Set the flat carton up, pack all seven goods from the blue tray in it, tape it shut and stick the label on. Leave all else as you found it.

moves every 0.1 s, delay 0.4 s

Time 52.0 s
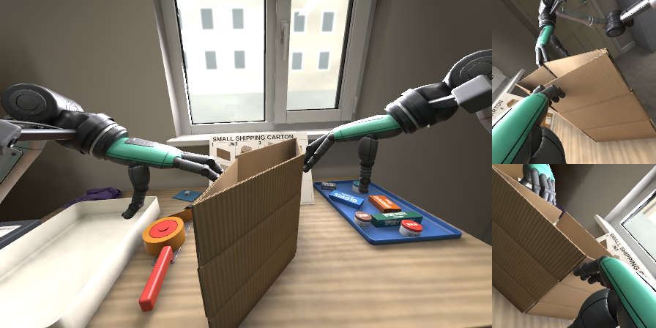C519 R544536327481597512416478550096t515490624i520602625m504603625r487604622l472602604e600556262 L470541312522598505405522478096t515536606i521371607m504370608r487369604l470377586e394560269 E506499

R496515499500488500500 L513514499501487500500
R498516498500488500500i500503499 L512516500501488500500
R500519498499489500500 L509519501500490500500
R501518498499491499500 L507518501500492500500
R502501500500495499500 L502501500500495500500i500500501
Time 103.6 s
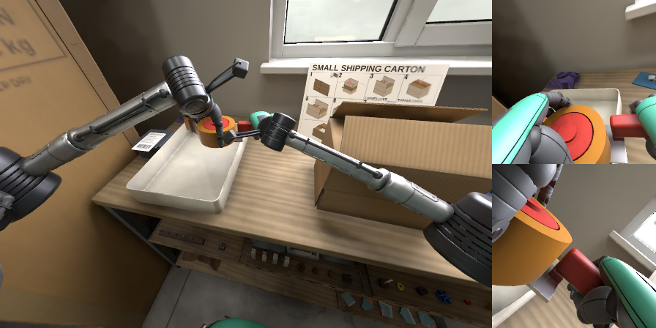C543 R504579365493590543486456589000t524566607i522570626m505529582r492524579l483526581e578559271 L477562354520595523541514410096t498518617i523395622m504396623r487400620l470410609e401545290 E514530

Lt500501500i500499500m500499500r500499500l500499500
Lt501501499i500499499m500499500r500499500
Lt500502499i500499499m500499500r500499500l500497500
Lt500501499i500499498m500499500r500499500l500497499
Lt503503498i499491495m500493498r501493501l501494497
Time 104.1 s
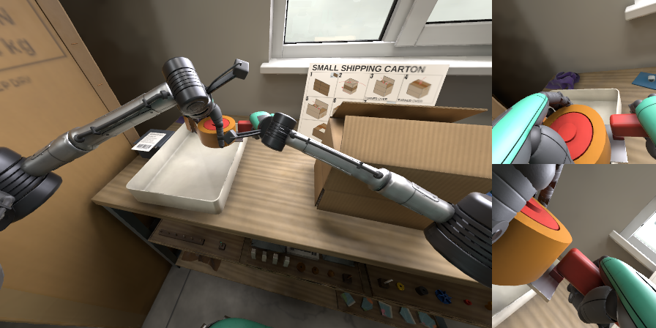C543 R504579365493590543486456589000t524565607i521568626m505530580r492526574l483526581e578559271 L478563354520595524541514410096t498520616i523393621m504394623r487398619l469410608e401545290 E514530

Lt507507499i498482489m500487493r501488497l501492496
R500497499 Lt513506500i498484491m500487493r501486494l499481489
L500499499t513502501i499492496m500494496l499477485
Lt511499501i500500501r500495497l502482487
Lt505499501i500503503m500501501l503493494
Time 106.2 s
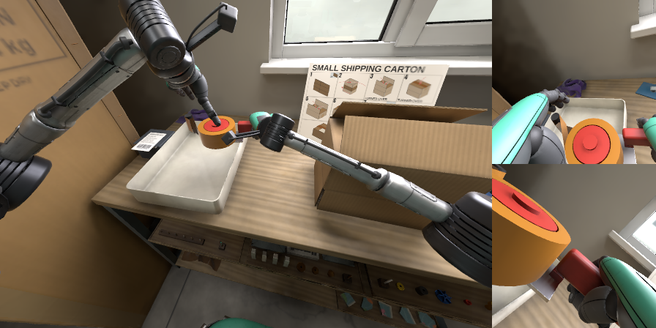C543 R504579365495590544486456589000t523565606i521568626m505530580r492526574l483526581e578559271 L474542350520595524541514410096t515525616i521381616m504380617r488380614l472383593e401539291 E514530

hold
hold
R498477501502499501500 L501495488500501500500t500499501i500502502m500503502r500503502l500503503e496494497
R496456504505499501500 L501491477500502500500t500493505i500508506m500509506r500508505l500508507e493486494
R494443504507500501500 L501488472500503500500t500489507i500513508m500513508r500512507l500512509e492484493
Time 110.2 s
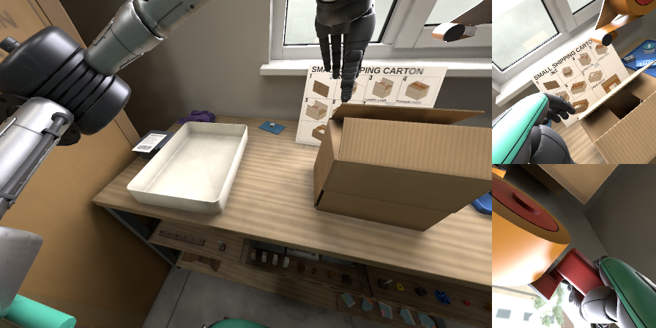C543 R629469345495486599406469491000t524565606i521568626m505530580r492526574l483526581e617509233 L547526328521598494452505413084t515503624i521403625m504404625r488403622l472402606e444514303 E514530

R522532476497496495500 L519508505500506500500
R520530478497496496500 L517506506500505500500
R513522484497497497500e488507530 L512504504500503500500
R502510495e494503517 L505502502
R497501501e497501505
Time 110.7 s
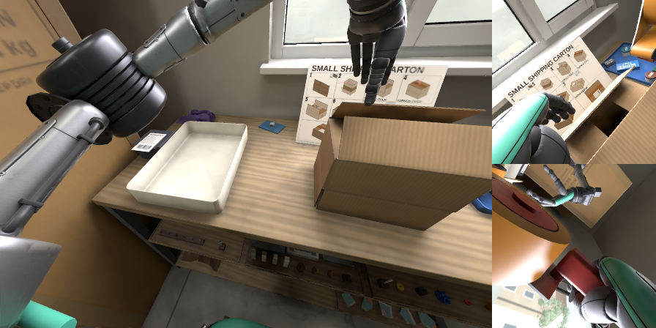C543 R648487326486490598403483484000t524565606i521568626m505530580r492526574l483526581e619514231 L561531330518598490438503421084t515503624i521403625m504404625r488403622l472402606e457515303 E514530

hold
hold
hold
E497499
E480493
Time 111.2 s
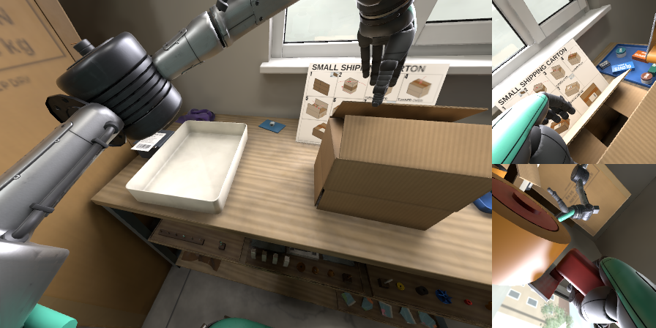C543 R653494320482492598403487481000t524565606i521568626m505530580r492526574l483526581e616516240 L566532331518598489435503424084t515503624i521403625m504404625r488403622l472402606e463516301 E514530

L499499499 E450484
E416473
E389464
E377460
R499499499499500499500 E382462
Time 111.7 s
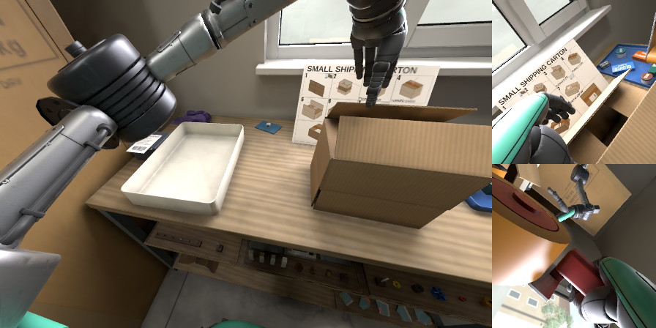C542 R645495331475492597404487475000t524565606i521568626m505530580r492526574l483526581e615517248 L558532335519598490441503419084t515503624i521403625m504404625r488403622l472402606e457516298 E509529

E404469
E439480
hold
hold
hold
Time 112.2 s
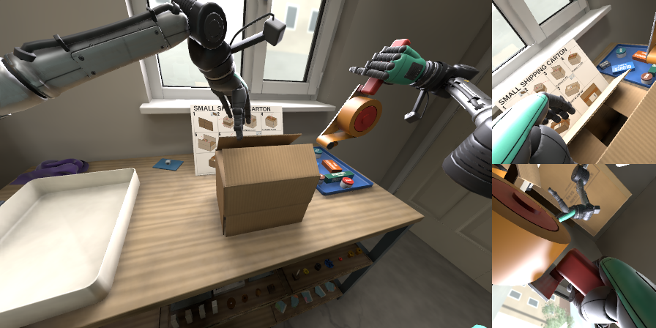C531 R572499388430493571430487430000t524565606i521568626m505530580r492526574l483526581e588521301 L494537348521598501490503401084t515503624i521403625m504404625r488403622l472402606e426521265 E478519

hold
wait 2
R498505499500500500500e522502491 L500509499
R495512498501500500500e537505485 L500519500
R496516496 L501523500
R496517496500500500500 L501523499
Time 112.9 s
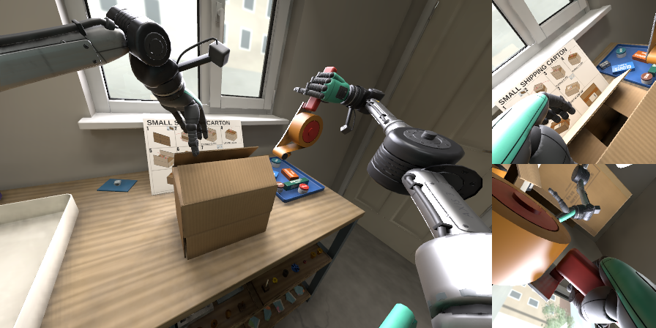C527 R547501397420493559442487420000t524565606i521568626m505530580r492526574l483526581e575523313 L476538345521598504505503400084t515503624i521403625m504404625r488403622l472402606e421522253 E469516

R495518496500500500500m501500495r499502496 L499524499
R495518497 L499523500
R496518497 L499524499i500501500
R496517497m501500495r499501495e510504495 L500525499
R496517497e509503495 L500526499e495510499
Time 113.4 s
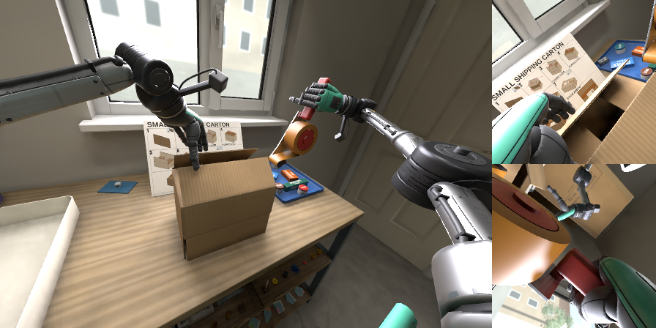C527 R544509397420492559442487420000t524565606i521568626m505530580r492526574l483526581e587527309 L476549346520598504505503400084t515503624i521403625m504404625r488403622l472402606e418528253 E469516

R496516497e507504496 L500526500t500499500e496508499
R498510499e503503497 L500519500
R499503500e501500499 L500514500m498500501
hold
L500512500499500500500
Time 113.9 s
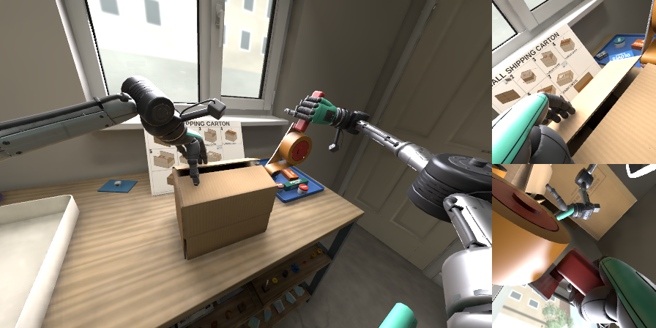C527 R542518395420491560441488420000t524565606i521569626m505531580r491527572l483526581e593530306 L476559346521598505505504400085t515503624i521404625m505402625r488403622l472402606e416533253 E469516

Lm498500502
L499512500m498500502
hold
Re501507500 Le498506499
Lm497499501
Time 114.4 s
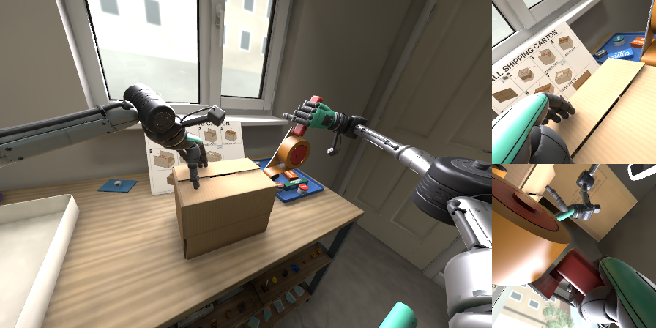C527 R542521395420491560442488420000t524565606i521569626m505531580r491527572l483526581e594531305 L476561346520598505505504400084t515503624i521404625m505404624r488403622l472402606e416533253 E469516

Re500509500
Re499511501
R499501502
Re499506500
Re498510502 Lt501500501
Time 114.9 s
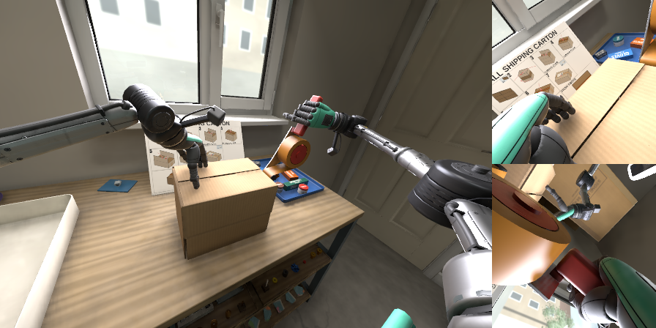C527 R542521395420491560442488420000t524565606i521569626m505531580r491527572l483526581e595532305 L476561346521598505505504400084t515502624i521404625m505404625r488403622l472402606e416533253 E469516

hold
Re498508501 Lt501501500
hold
Re497510501
hold
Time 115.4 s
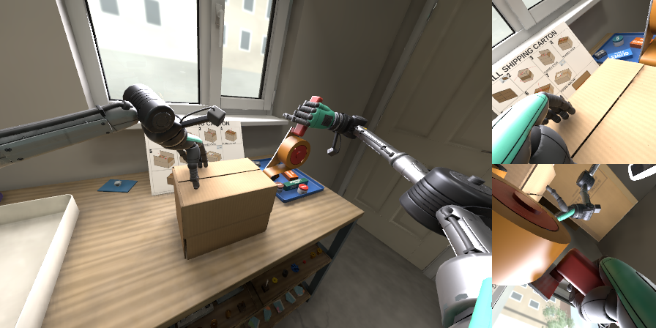C527 R542521395420491559442488420000t524565606i521569626m505531580r491527572l483526581e594538306 L476561346521598505504504400083t515502624i521404625m504404626r488403622l472402606e416533253 E469516

Re496510501 Lt502501500
Lm498498500
Re496508501 Lt502502500
R500499501
hold
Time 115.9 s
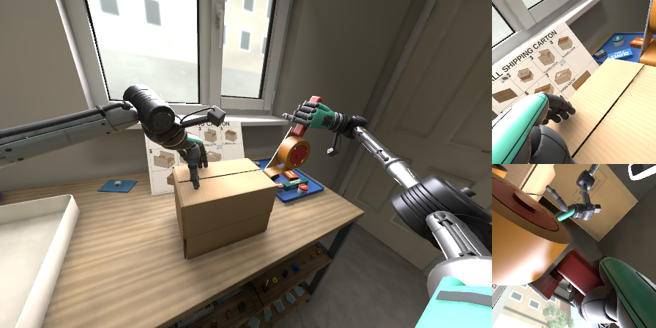C527 R542521395420491559442488420000t524565606i521569626m505531580r491527572l483526581e593542307 L476561346521598505504504400083t515502624i521404625m504404626r488403622l472402606e416533253 E469516

hold
hold
R494499499499501500500
R489499496
R487500494 Lm498498501
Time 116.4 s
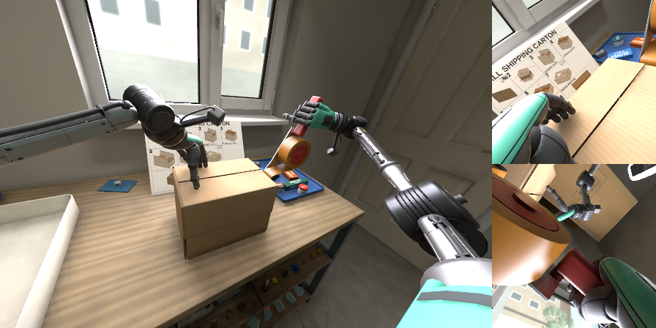C527 R542521395420491559442488420000t524565606i521569626m505531580r491527572l483526581e591545308 L476561346521598505504504400084t515503625i521404625m504404625r488403622l472402606e416533253 E469516

R487500493
R487500494
R487499494
R487500494 Lt501501499
R487499494m501500494 Lm498498501
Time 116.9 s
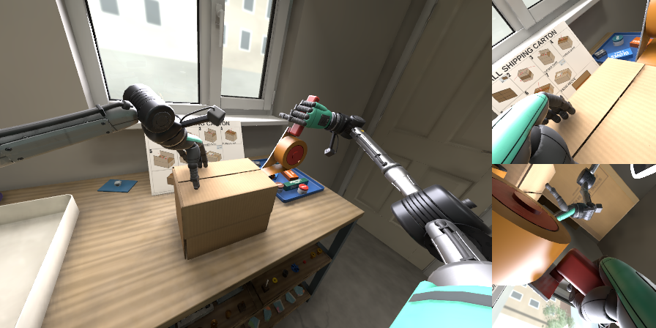C527 R538521393420491560441488420000t524565606i521569626m505531580r491527572l483526581e594546306 L476561346521598505504504400084t515503625i521404625m504404625r488403622l472402606e416533253 E469516

R490500496
R494499499
Lt501500501
hold
R497498501 Lm499497501
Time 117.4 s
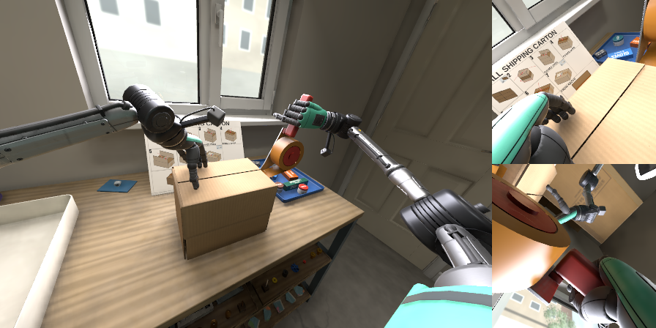C527 R532521389420492560441490420000t523565606i521568626m505531580r491527573l483527582e597546303 L476561346520598505505504400085t515504624i521404625m504404625r488403622l472402606e415533252 E469516

R497488501
R496478501
R494473500498500502500
R491475499499500500500
R485480496500501497500
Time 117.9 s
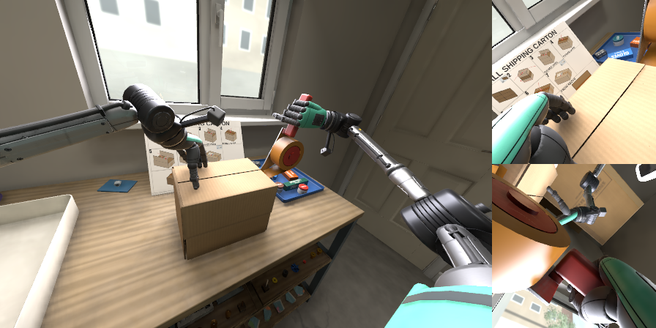C527 R532520389420493559441491420000t524565606i521568626m505531580r491527573l483527582e597546303 L476561346520598505505504400084t515503624i521404625m504404625r488403622l472402606e416533252 E469516

R480487493502501495500
R477497491503500493500 Lt501500500
R478503491503500494500 Lm499497500
R484505495501500497500
Lm499497500
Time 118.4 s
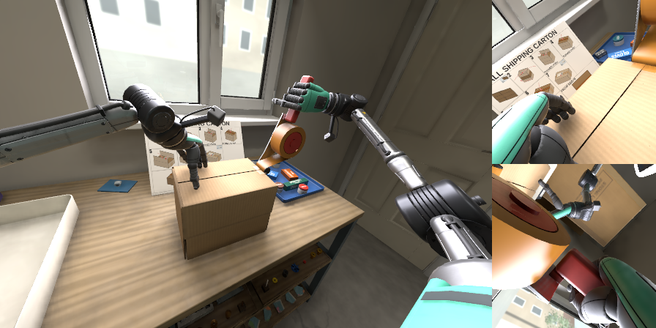C527 R528509387419496559441497419000t524565606i521568626m505531580r491527573l483526581e594543306 L476561346520598505505504400084t515503625i521404625m504404626r488403622l472402606e416533253 E469516

R494507503
hold
R493507502498501502500
R485505498499501500500
R476503494501501498500
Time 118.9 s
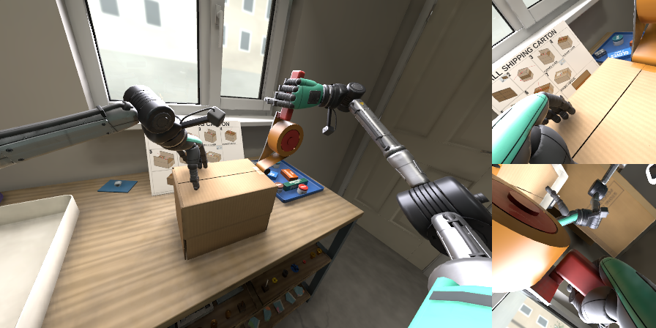C527 R522508383419501559442508419000t523565606i521568626m505531580r491527573l483526582e594541306 L476561346520598504505504400084t515503624i521404625m504404625r488403622l472402606e416533253 E469516

R471503491501500497500
R470503491501500497500 Lm499496500
R470503490501500498500
R471503490500501499500
R470503489500501500500
